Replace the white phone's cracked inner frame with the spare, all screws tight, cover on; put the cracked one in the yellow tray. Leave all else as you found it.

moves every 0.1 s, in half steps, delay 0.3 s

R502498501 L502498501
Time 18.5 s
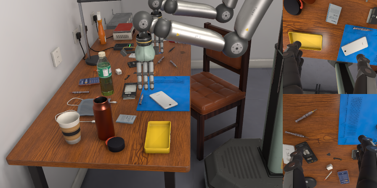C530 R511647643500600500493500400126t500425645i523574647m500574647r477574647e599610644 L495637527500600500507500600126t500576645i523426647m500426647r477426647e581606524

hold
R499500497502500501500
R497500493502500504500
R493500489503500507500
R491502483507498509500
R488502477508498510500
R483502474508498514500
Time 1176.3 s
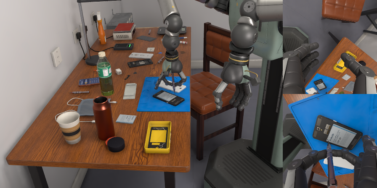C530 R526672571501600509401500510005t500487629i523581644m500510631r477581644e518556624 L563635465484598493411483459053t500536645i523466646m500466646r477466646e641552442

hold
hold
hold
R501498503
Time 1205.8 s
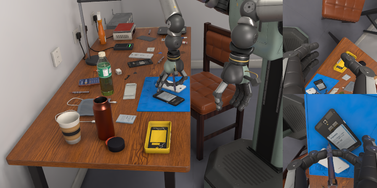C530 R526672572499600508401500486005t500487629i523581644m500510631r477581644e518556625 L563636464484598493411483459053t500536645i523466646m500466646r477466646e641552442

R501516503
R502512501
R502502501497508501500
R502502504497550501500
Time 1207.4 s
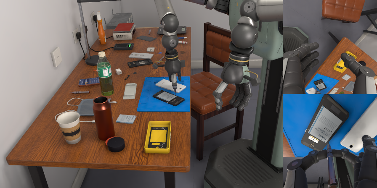C530 R527674573506600497530501595005t500487629i523581644m500510631r477581644e515568641 L563635465484598493411483459053t500536645i523466646m500466646r477466646e641552442

R505502499502620501500
R503502499503620499500
R503502499501620498500e496510491
R503502499500620500500
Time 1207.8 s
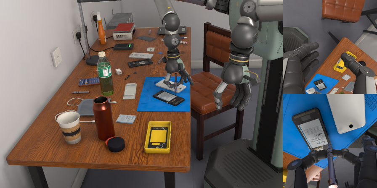C530 R528674573501600492597501525005t500487629i523581644m500510631r477581644e514571643 L563636465484598493411483459053t500536645i523466646m500466646r477466646e641552442

R501502498500620500500
R499502497500622500500e495508474
R498502499501622498500
R498502499501620498500e496506472
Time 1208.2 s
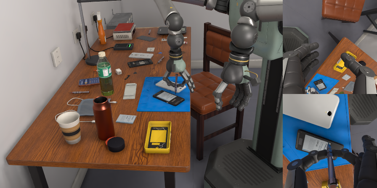C530 R528674572496600493587500450005t500487629i523581644m500510631r477581644e513574641 L563636465484598493411483459053t500536645i523466646m500466646r477466646e641552442

R498502499500618500500e500488465
R498502503502620501500e501482468
R498502503500620500500
R498502503500620500500e501494479
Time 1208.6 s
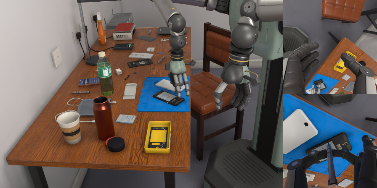C530 R527674571492600499504499400005t500487629i523581644m500510631r477581644e513573635 L563636465484598493411483459053t500536645i523466646m500466646r477466646e641552442

R497502505501612498500e503484483
R498502503500572500500
hold
R502502504500504500500
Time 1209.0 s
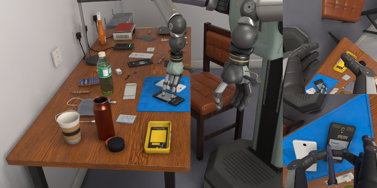C530 R526674571495600505427500432005t500487629i523581644m500510631r477581644e513570631 L563636465484598493411483459053t500536645i523466646m500466646r477466646e641552442

hold
R501500503
R501494503
R502486501500492500500
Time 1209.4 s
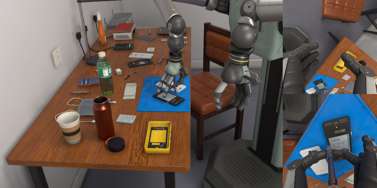C530 R526674572495600506419500441005t500487629i523581644m500510631r477581644e513570631 L563635465484598493411483459053t500536645i523466646m500466646r477466646e641552442

R503488499500450500500
R503494499500406500500e503486502
R503498499498386499500
R504498500498384499500e505488512
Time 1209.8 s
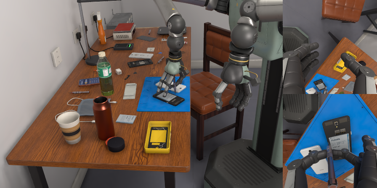C530 R526673572495600505423500436005t500487629i523581644m500510631r477581644e513569631 L563636465484598493411483459053t500536645i523466646m500466646r477466646e641552442

R506498501500382500500
R506498501499380502500
R505500503498382499500e504494521
R504500505500382500500
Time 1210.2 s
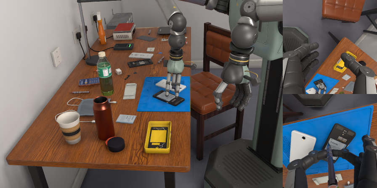C530 R527672571493600500497500400005t500487629i523581644m500510631r477581644e514566634 L563635465484598493411483459053t500536645i523466646m500466646r477466646e641552442

R504498505500382500500
R504498505498380499500e506492517
R502498504498382499500
R501498505499382502500
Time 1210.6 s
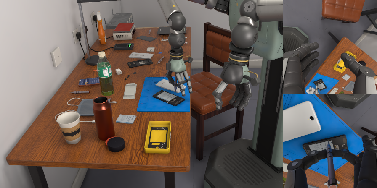C530 R528673571495600494576500435005t500487629i523581644m500510631r477581644e515565638 L563635465484598493411483459053t500536645i523466646m500466646r477466646e641552442

R501498505499382502500e503490502
R500498504500382500500
R500498504500380500500e498506496
R500500504498380499500
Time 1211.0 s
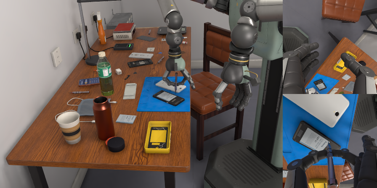C530 R528672572501600493598500518005t500487629i523581644m500510631r477581644e516563640 L563636465484598493411483459053t500536645i523466646m500466646r477466646e641552442

R497500505498382499500
R498498503499382502500
R497498501499382502500e497496473
R497498501500380500500
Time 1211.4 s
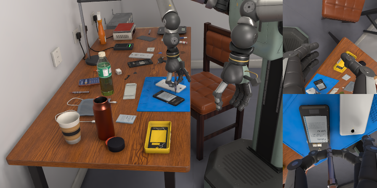C530 R528672573507600497537500593005t500487629i523581644m500510631r477581644e516563639 L563636465484598493411483459053t500536645i523466646m500466646r477466646e641552442

R497500501500380500500
R497500501499380502500
R498498499499382502500e502492478
R498498499500382500500e499504483
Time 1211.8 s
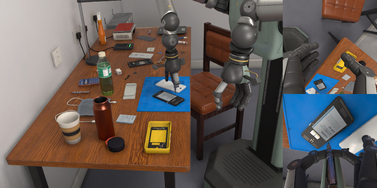C530 R527672573507600503461500592005t500487629i523581644m500510631r477581644e516561633 L563635465484598493411483459053t500536645i523466646m500466646r477466646e641552442

R499498497500382500500
R499498497500390500500
R501498498500432500500
R502498501500474500500
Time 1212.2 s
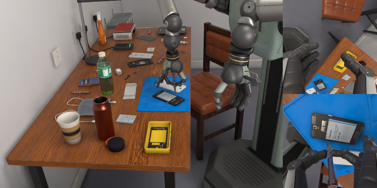C530 R526672572501600507401500517005t500487629i523581644m500510631r477581644e516559629 L563636465484598493411483458053t500536645i523466646m500466646r477466646e641552442

hold
hold
R502508501
R503516502498500499500
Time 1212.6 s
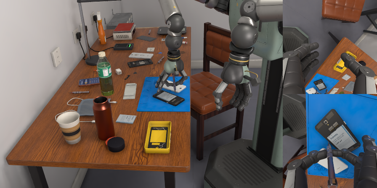C530 R526672572498600507401499486005t500487629i523581644m500510631r477581644e517558627 L563636464484598493411483459053t500536645i523466646m500466646r477466646e641552442

R502512504
R501502503498508499500
R500502504500550500500
R499502506500594500500e495516513
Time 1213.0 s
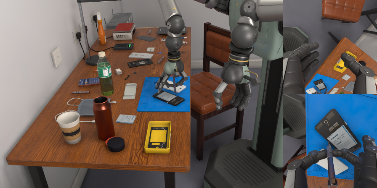C530 R526674572499600507401500486005t500487629i523581644m500510631r477581644e516559627 L563636464484598493411483459053t500536645i523466646m500466646r477466646e641552442

R501502505500614500500
R503502507500620500500
R503502507500622500500
R504502505500622500500e495522527
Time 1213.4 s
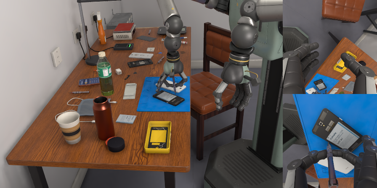C530 R526674573503600506409500541005t500487629i523581644m500510631r477581644e515562630 L563636464484598493411483459053t500536645i523466646m500466646r477466646e641552442

R506502506502620501500
R507502504503618499500
R505502503501620498500
R505502503500620500500e499520525
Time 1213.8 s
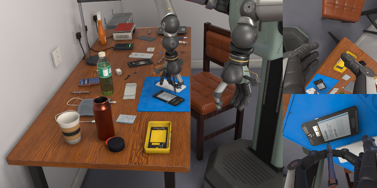C530 R527674573506600501476500597005t500487629i523581644m500510631r477581644e515567637 L563635465484598493411483459053t500536645i523466646m500466646r477466646e641552442

R506502501500620500500
R507502500500620500500t500521484m500467467
R505502499502620501500e497514505
R505502499503620499500
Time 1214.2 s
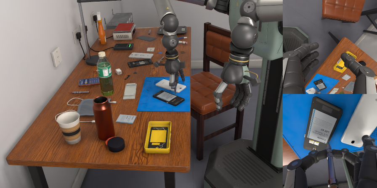C530 R528674573506600496551501586005t500487629i523581644m500510631r477581644e514571643 L563636465484598493411483459053t500536645i523466646m500466646r477466646e641552442

R504502498501622498500e498508492
R501502498500620500500
R501502498500618500500
R501502498500622500500e495510481
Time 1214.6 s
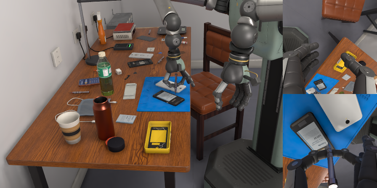C530 R528674572501600493599500514005t500487629i523581644m500510631r477581644e514574643 L563636465484598493411483459053t500536645i523466646m500466646r477466646e641552442

R501502498501622498500
R498502499501618498500e497506470
R498502499500620500500e500484465
R497502501502622501500
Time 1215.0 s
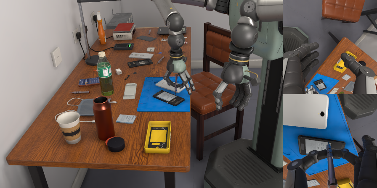C530 R528674572495600494573500432005t500487629i523581644m500510631r477581644e513575640 L563636465484598493411483459053t500536645i523466646m500466646r477466646e641552442

R497502501500622500500e499494474
R496502502500620500500e502486473
R497502505500620500500e501486482
R498502503500612500500
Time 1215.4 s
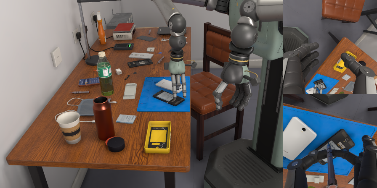C530 R527674571493600501482499402005t500487629i523581644m500510631r477581644e513573634 L563636464484598493411483459053t500536645i523466646m500466646r477466646e641552442

R498502503500570500500
R501502503500526500500
R502502504500506500500
hold
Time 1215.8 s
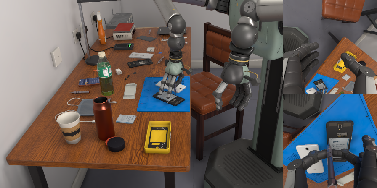C530 R526674571495600505422499437005t500487629i523581644m500510631r477581644e513572632 L563636464484598493411483459053t500536645i523466646m500466646r477466646e641552442

hold
R501494503
R501486503500492500500
R502488501500450500500
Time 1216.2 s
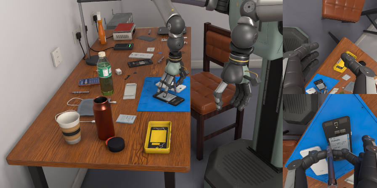C530 R526674572496600505419499441005t500487629i523581644m500510631r477581644e513572632 L563636465484598493411483459053t500536645i523466646m500466646r477466646e641552442

R504494498500406500500e502482504
R504498498500386500500
R504498500500382500500
R506498501498382499500e504490516
